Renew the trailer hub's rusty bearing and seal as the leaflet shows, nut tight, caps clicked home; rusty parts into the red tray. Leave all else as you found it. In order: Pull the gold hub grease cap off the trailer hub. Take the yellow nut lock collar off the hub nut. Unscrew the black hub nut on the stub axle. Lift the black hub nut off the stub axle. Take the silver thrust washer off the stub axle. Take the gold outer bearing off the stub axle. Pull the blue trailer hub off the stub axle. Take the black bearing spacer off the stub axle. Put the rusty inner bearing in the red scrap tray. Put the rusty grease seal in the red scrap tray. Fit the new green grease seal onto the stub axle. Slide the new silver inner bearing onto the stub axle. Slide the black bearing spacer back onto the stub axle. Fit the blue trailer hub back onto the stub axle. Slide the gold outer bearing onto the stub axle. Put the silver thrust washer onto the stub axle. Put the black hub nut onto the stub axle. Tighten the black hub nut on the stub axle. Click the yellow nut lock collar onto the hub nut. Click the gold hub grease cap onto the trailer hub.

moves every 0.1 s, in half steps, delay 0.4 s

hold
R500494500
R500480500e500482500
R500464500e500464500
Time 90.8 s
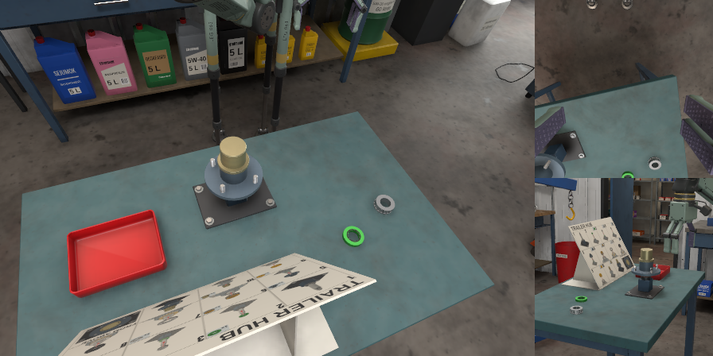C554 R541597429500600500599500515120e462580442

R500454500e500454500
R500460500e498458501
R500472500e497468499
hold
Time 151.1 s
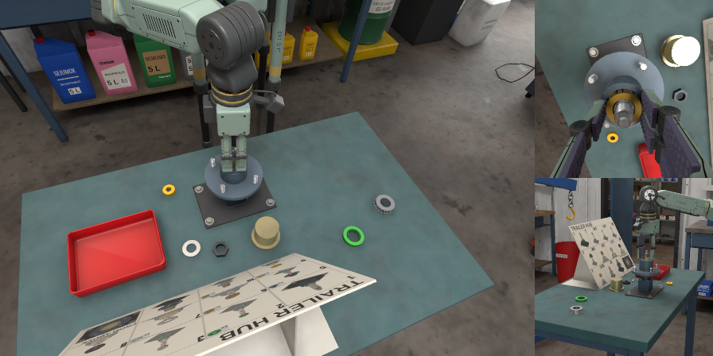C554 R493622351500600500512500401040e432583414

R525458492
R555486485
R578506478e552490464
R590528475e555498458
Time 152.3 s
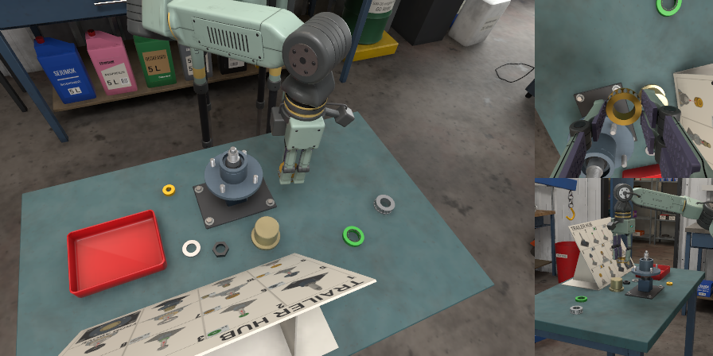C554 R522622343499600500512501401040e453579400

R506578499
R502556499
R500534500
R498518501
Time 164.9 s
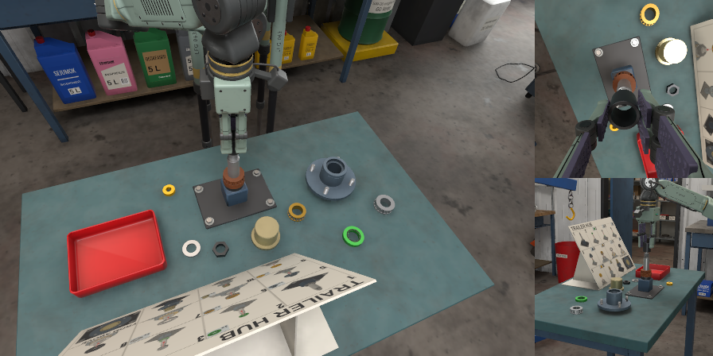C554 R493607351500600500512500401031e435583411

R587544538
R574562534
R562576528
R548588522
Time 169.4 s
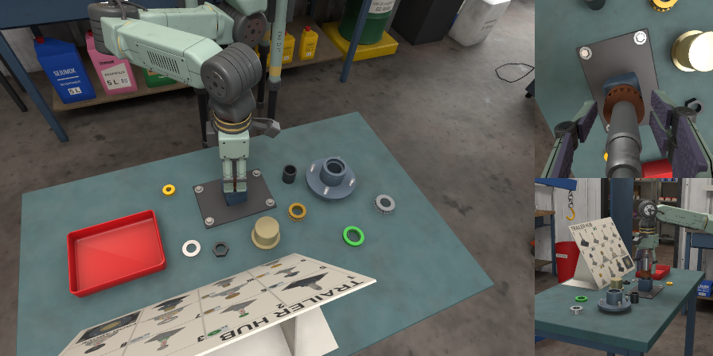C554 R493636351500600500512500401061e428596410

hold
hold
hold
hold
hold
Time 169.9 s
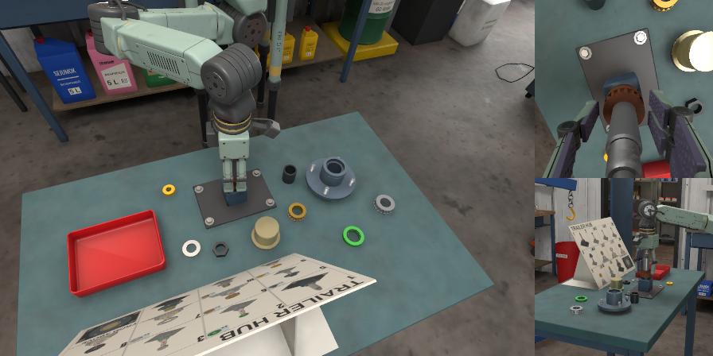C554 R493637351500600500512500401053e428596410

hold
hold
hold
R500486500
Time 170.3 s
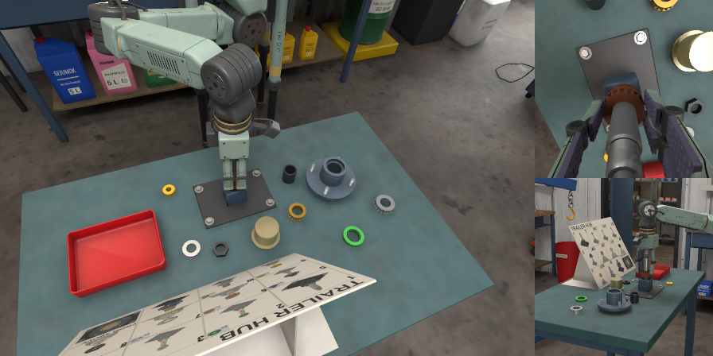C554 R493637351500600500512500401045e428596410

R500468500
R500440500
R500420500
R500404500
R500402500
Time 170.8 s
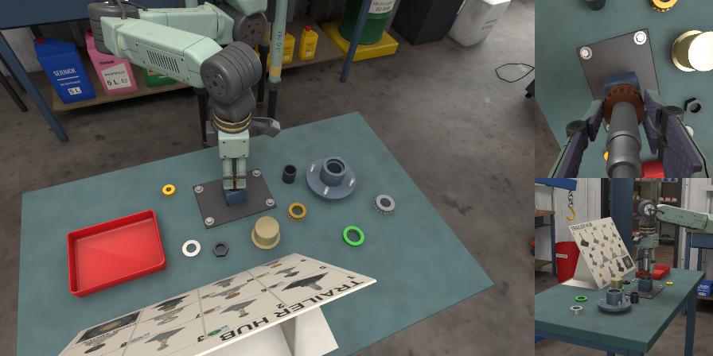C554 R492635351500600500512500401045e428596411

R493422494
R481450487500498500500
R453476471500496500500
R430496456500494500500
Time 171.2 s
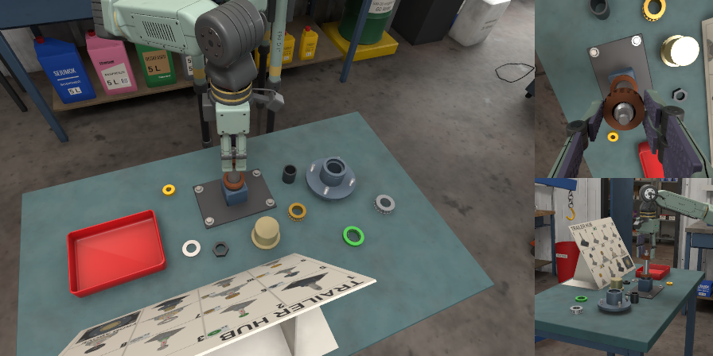C554 R492618351500600500512500401045e432588411

R415514447500494500500
R412526446498492501500
R415536447498490501500
R415542447498490501500
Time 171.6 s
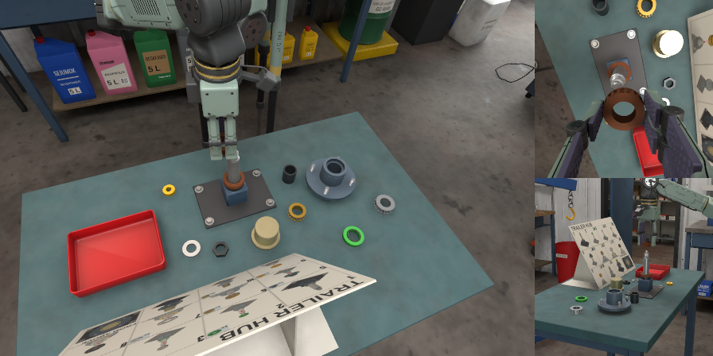C554 R486608347500600500514500401045e434583411

R417548446498490501500e496514495
R420552447499488503500e501506497
R421554451499488503500e503512492
R424558452498488501500
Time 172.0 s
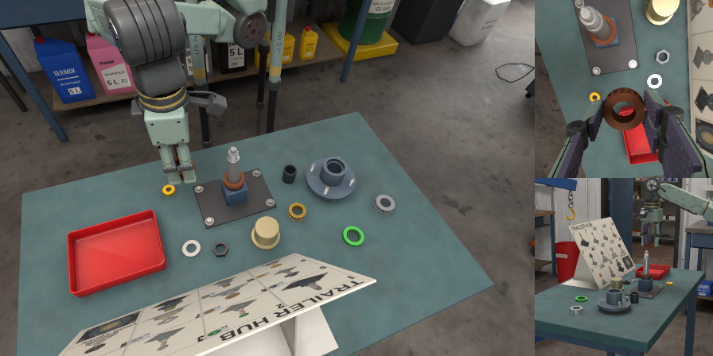C554 R468614335501600501520501402045e432588410

R427566453498490501500
R430572456498490501500
R438576459496490502500
R443582463496492502500
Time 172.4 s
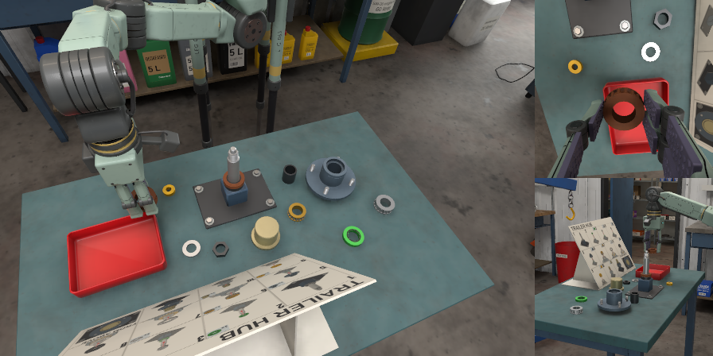C554 R452625325500600501528501404045e433591409

R461578474499494503500
R477570484
R491552491498496501500
R496534497
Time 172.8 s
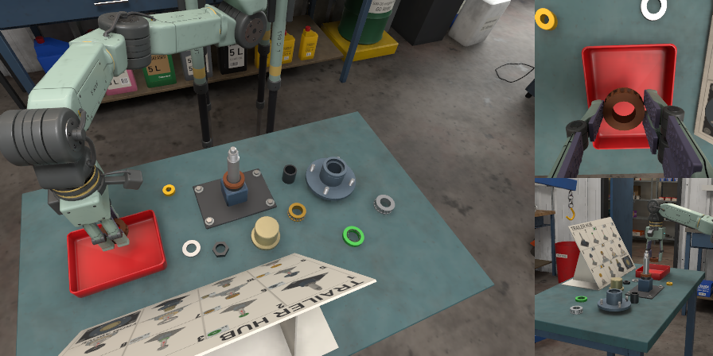C554 R437640316501600500535500406045e434598404

R500520500
R500514500500500500512
hold
hold
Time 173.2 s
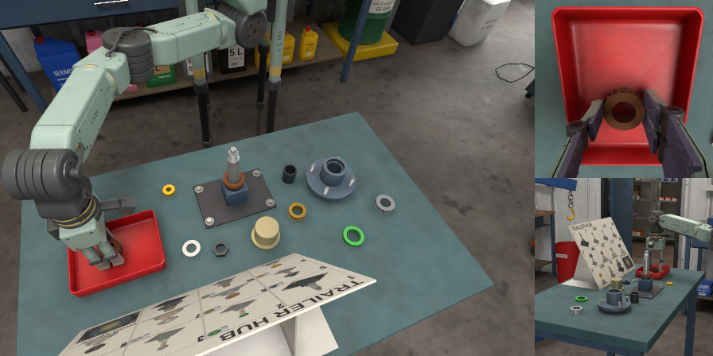C554 R433653313500600500538500407045e434605402

hold
hold
hold
R500478500500502500504
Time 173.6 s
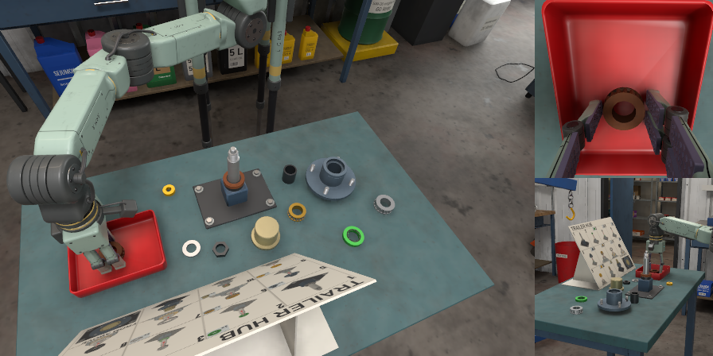C554 R433656313500600500538500407054e434607402

R504454503
R516430510500502500500
R531420518500504500500
R550418530500506500500
R564424541500508500500
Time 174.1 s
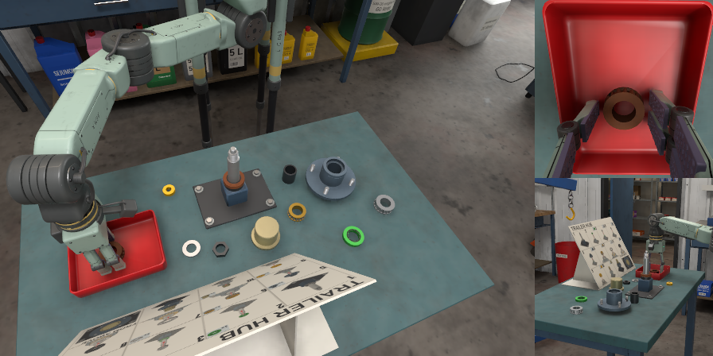C554 R433655313500600500538500407057e434606402

R576430548502510499500
R577438550502512499500
R582442552502512499500
R582444552502512499500
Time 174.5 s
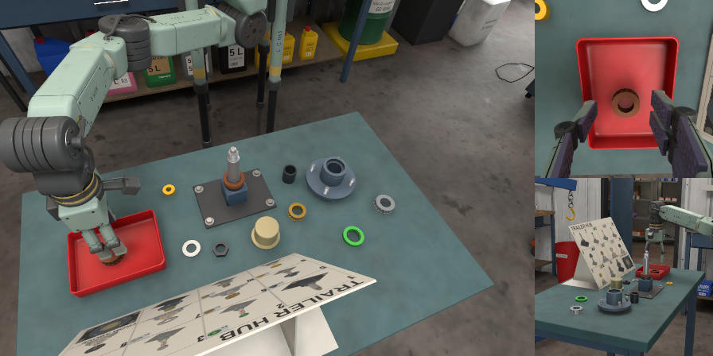C554 R439639316500600500535500406061e434598404

R588448554502512499500
R588452554501512497500
R588456555501512497500
R589460557502512499500
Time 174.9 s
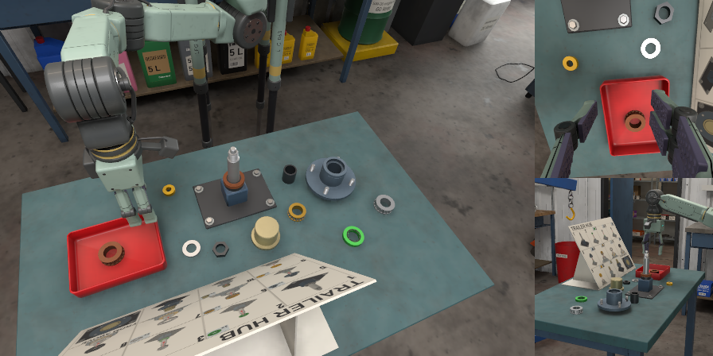C554 R455625327499600499527500404061e431591410

R591468556502510499500
R590478555502508499500
R572496543
R547518529501504497500
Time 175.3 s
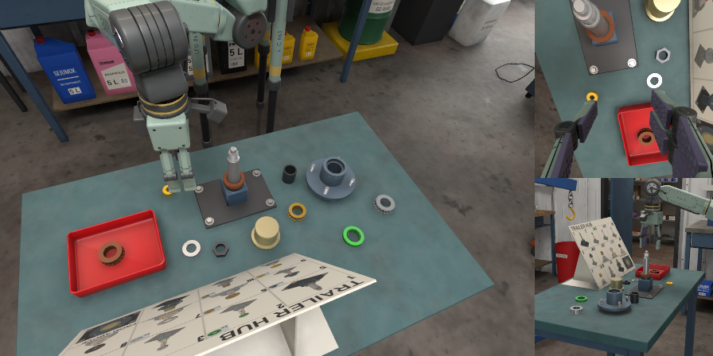C554 R470616337500600499520499402061e432584413

R524556513
R508586503
R500602500
R500596500
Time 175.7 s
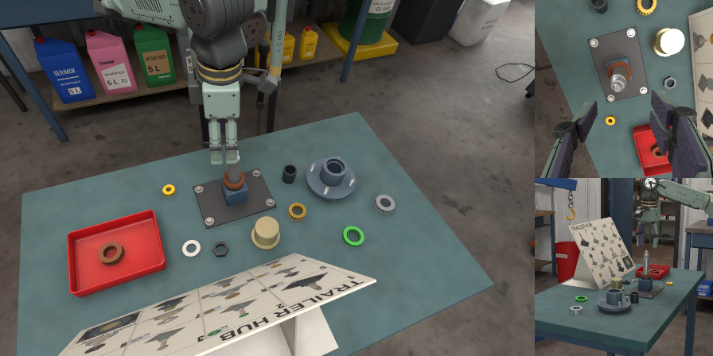C554 R490610349499600499513499401061e434579414

R500574500
R500552500
R500532500
R500518500
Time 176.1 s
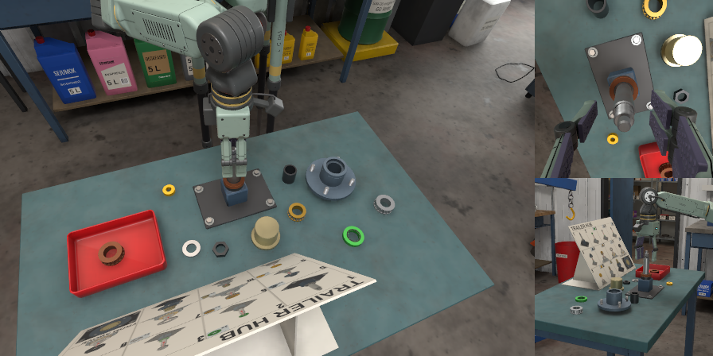C554 R492626351500600500512500401061e430586413

R500508500
hold
hold
R500500500500500500473
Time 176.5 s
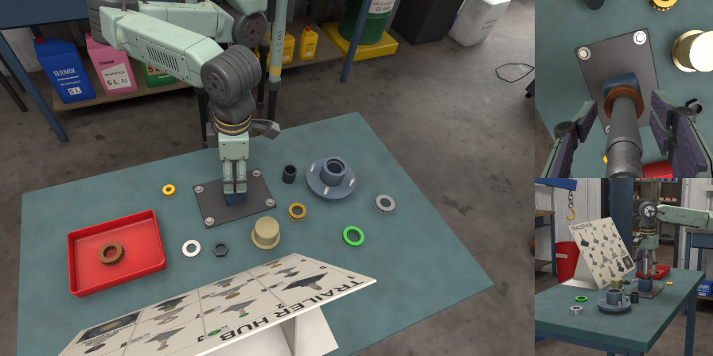C554 R493638351500600500512500401061e428592412

hold
hold
hold
hold
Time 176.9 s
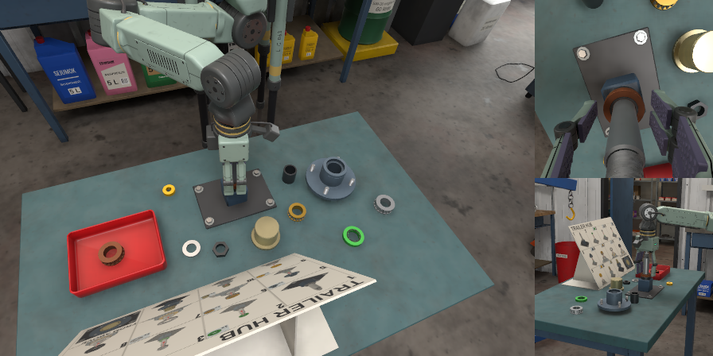C554 R493639351500600500512500401061e428593412

hold
hold
hold
hold
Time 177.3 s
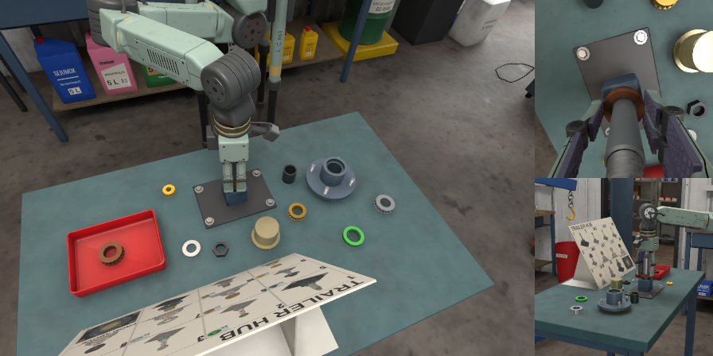C554 R493639351500600500512500401045e428593412

hold
R500486500
R500466500
R500438500
R500416500
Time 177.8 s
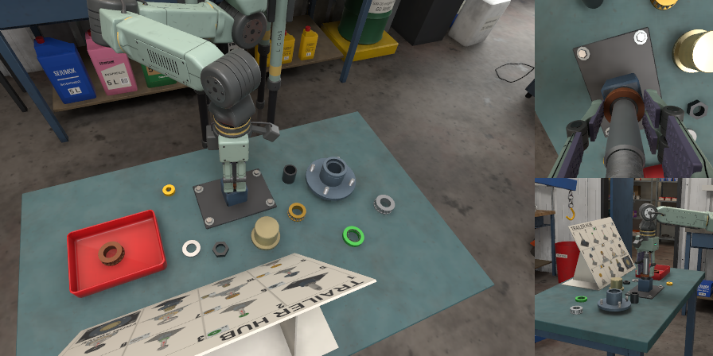C554 R493639351500600500512500401044e428593412

R500400500
R500398500
R496418497
R487440491501498502500
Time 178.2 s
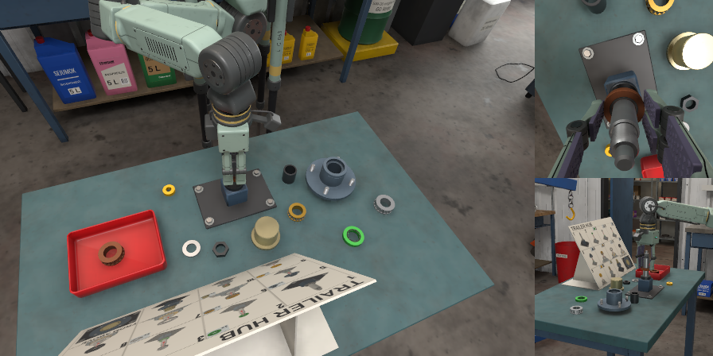C554 R492630351500600500512500401044e429590413

R461470474501496502500
R437494457500494500500
R421518445500492500500
R417534442500490500500
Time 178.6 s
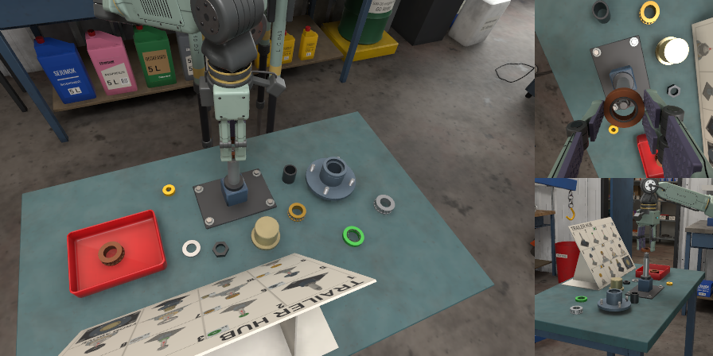C554 R492611350500600500512500401044e434581413

R417546442498488501500
R421552445498486501500
R421560447499486503500
R427566448499486503500
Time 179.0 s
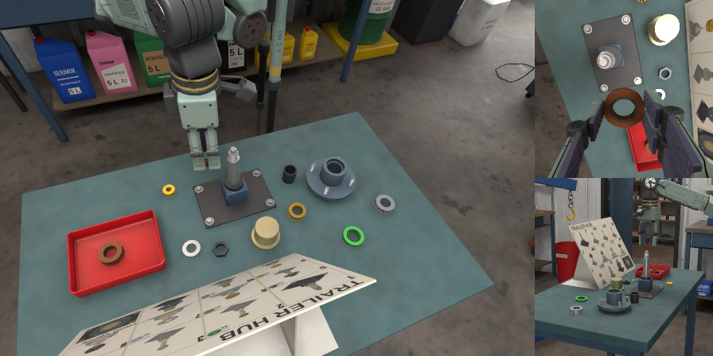C554 R479611341500600501517500401044e434582412

R429574449498486501500
R433578452498488501500
R440586458498488501500
R451588466498490501500
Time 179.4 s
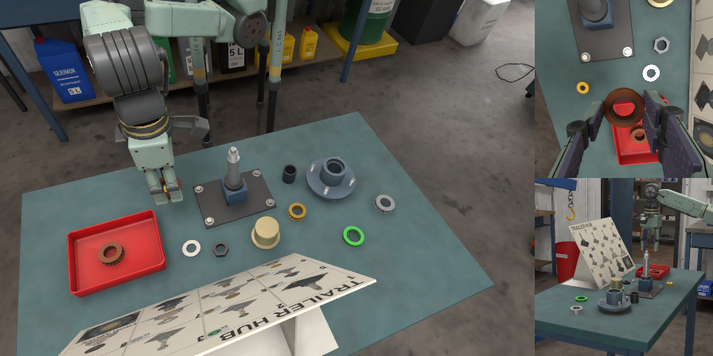C554 R464620331501600501525501403044e432589410

R465590477498492501500
R483578488
R496560495498498501500
R499538498
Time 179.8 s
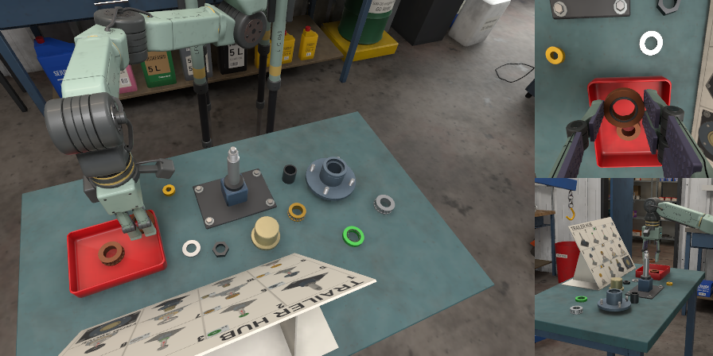C554 R449639320500600501535501406044e432597406

R500520500
R500514500500500500512
hold
hold
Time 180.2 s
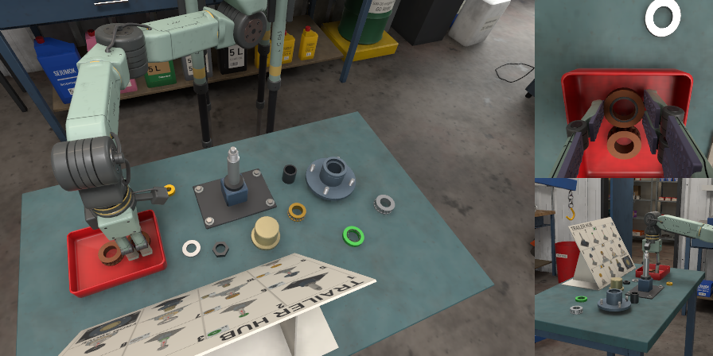C554 R446653318500600500537500407044e430606406

hold
hold
hold
R500478500500500500504
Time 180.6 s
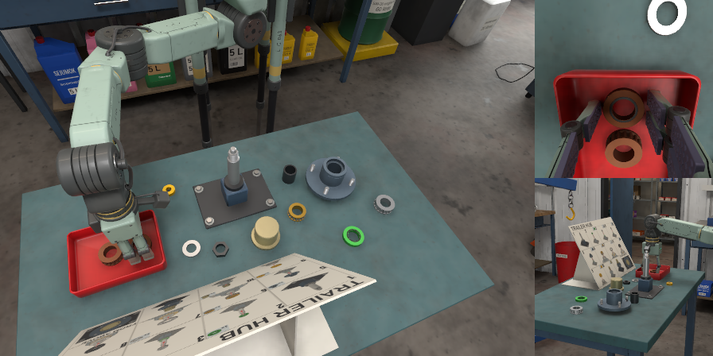C554 R446656318500600500538500407056e429607406

R503456501
R517432503500502500500
R535422503500504500500
R562424504500504500500
R582438505500504500500
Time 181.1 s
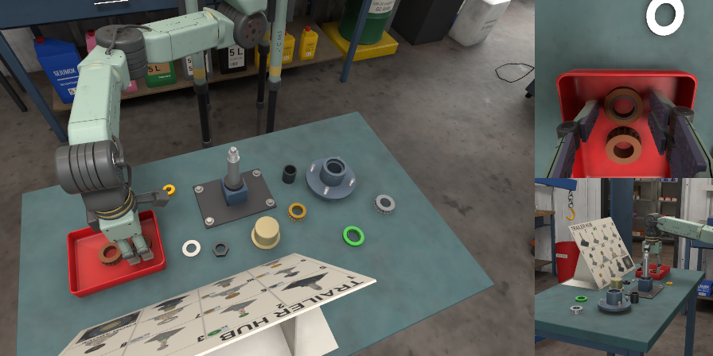C554 R446653318500600500537500407060e430607406

R596452507500506500500
R605462507500506500500
R604474510502506499500
R609480510502506499500
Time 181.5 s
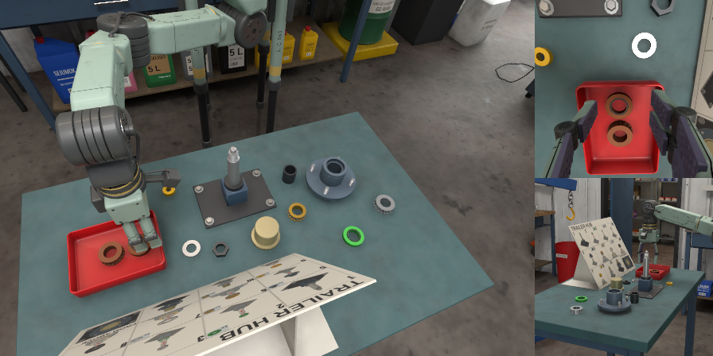C554 R455638319500600500535500406060e433599405

R606488509500508500500
R610490508500508500500
R608494508500508500500
R608498508500508500500
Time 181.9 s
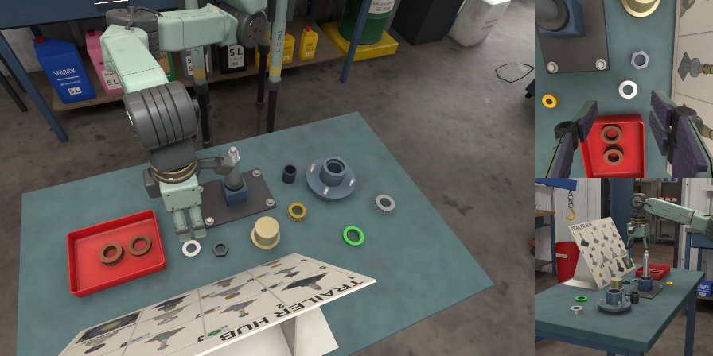C554 R477630321500600500531500405060e440594401

R611502509499508498500
R608506508499508498500
R608508508500508500500
R608512508502506499500
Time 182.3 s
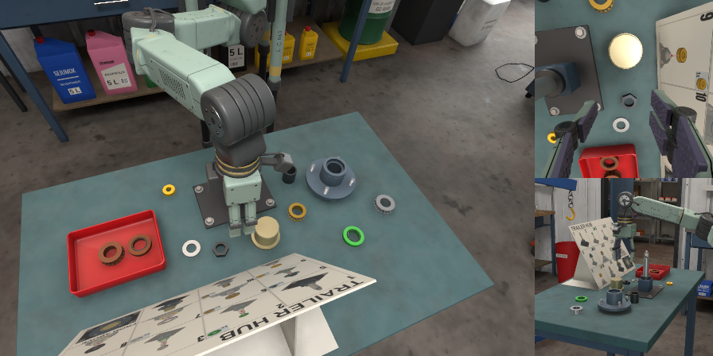C554 R499628323499600500525500403060e450592396

R609514510499506498500
R606520509499506498500
R608524508499506498500
R604532508500506500500
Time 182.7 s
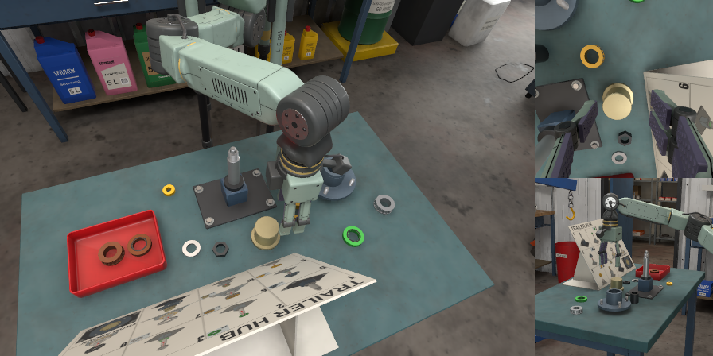C554 R522630325499600500519500402060e462591391

R595540508500506500500
R583548507
R555546503499502498500
R529540501
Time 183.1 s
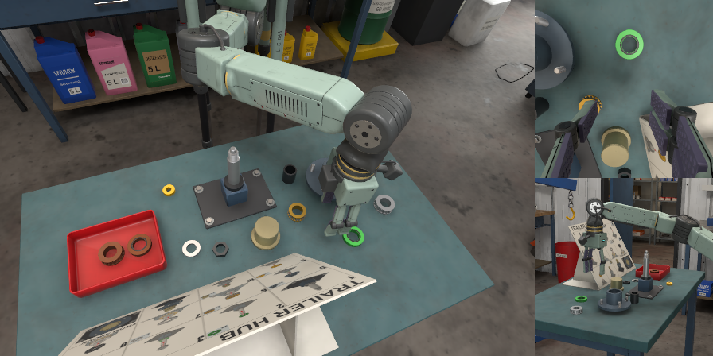C554 R545634327500600500515500401060e477593386

R509522500
hold
hold
hold
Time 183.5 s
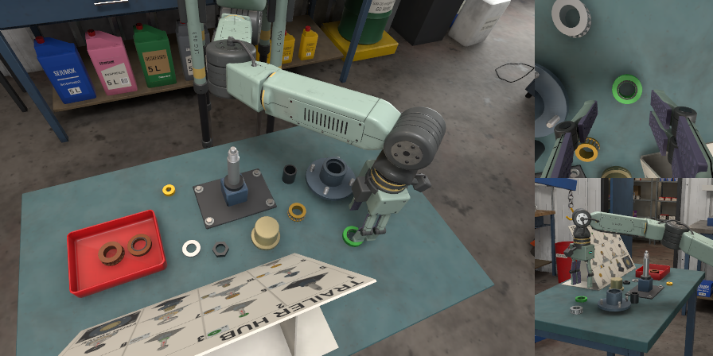C554 R559643328500600501512501401060e490597384

R500522496
R501546493
R500552496
R499540498
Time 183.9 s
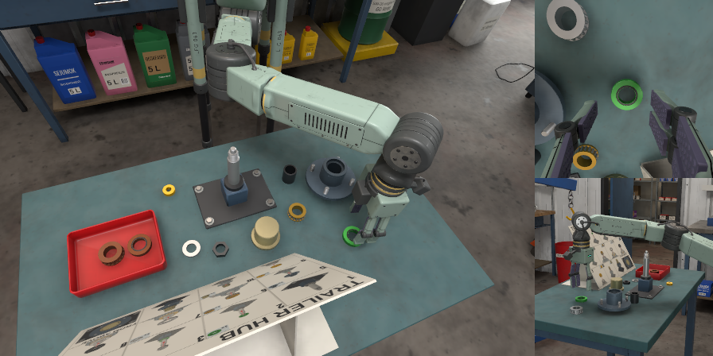C554 R560645328500600500513500401060e490598384

R500524500
R500516500
hold
hold
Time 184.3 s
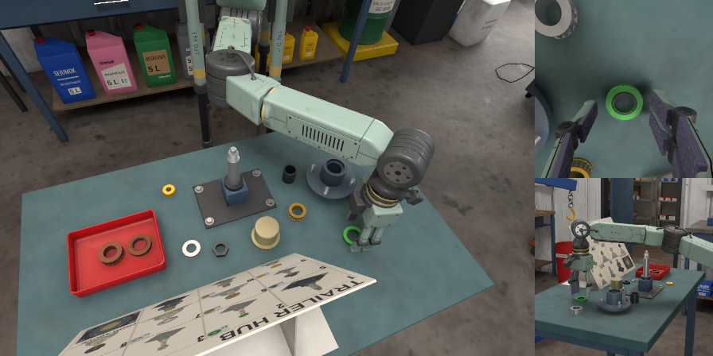C554 R560653327500600501513501401060e489602383

R500500500
R500500500500500500473
hold
hold
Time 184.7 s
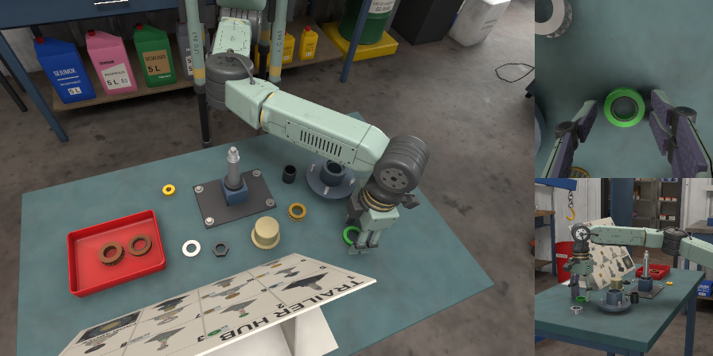C554 R560656327500600500513500401060e489604382

hold
hold
hold
hold
hold
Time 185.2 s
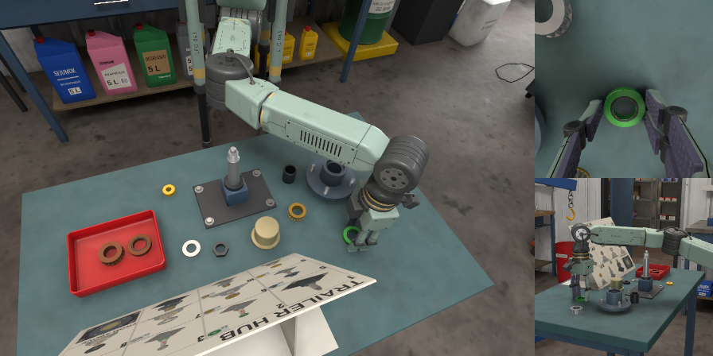C554 R560656327500600500513500401045e489604382

hold
hold
R500484500
R496462502
